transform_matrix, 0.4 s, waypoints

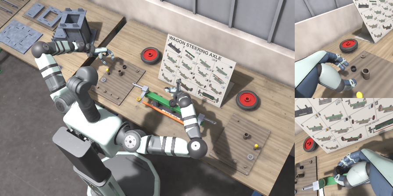R 447 -159 164, -2 94 -34, 66 -24 -71, 17, tips 13 23 104, 20 53 105, 6 53 105, -8 36 47. L 479 283 109, -12 -52 -84, -96 27 -2, 36, tips 13 -15 104, 20 -63 106, 5 -64 105, -9 -33 55. Base. Camera -335 -747 1743, 37 36 -86, 54 -83 -11
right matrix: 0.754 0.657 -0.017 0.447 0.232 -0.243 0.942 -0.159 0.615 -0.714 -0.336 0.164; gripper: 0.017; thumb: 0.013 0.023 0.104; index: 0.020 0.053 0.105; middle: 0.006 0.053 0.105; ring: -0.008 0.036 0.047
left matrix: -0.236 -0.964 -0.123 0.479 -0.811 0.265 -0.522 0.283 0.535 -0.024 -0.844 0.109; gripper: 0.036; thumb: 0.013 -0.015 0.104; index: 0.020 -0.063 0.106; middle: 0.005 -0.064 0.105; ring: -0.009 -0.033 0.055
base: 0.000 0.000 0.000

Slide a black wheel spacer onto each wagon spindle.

right matrix: 0.885 0.439 0.157 0.441 -0.123 -0.106 0.987 -0.272 0.450 -0.892 -0.040 0.180; gripper: 0.002; thumb: 0.014 0.033 0.101; index: 0.020 0.049 0.103; middle: 0.005 0.048 0.103
left matrix: -0.603 -0.770 -0.208 0.521 -0.717 0.638 -0.280 0.246 0.348 -0.020 -0.937 0.072; index: 0.019 -0.064 0.106; ring: -0.009 -0.034 0.055
